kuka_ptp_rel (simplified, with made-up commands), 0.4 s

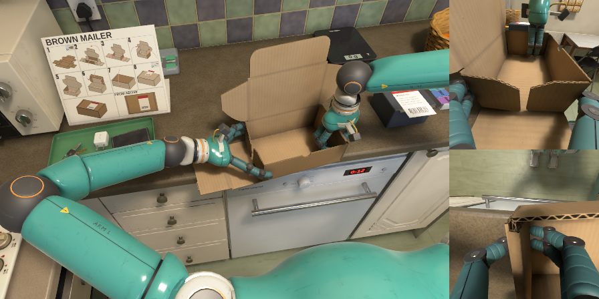R joints 150 65 -115 111 -62 72 147, 463 -151 962, 2 -4 -100, -12 99 -4, 13, tips 0 -14 142, 12 16 144, -12 17 144. L joints 131 86 -117 123 18 23 160, 461 61 991, 14 -93 -35, -99 -15 0, 126, tips 0 85 139, 12 -84 140, -12 -82 142. Torso joints 393. Base. Camera -15 184 1617, 62 -5 -79, -14 -99 -5

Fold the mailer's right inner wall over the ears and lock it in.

R: PTP_REL {A1 0.32, A2 -1.04, A3 0.07, A4 -0.69, A5 0.26, A6 1.32, A7 -0.31}
R: GRIP(13.6)
R: SET_middle({middle_x 0.0, middle_y -1.7, middle_z 0.3})
L: SET_thumb({thumb_x 0.0, thumb_y -9.0, thumb_z 3.5})
L: SET_index({index_x 0.0, index_y 6.9, index_z 2.5})
L: SET_middle({middle_x 0.0, middle_y 7.1, middle_z 3.0})
